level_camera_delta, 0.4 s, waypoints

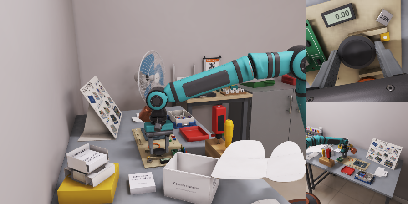R 8 478 1011, 0 100 0, -98 0 -20, 55. Camera 515, -1 26 97, 100 4 0

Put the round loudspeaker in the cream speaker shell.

R501487501500500500490
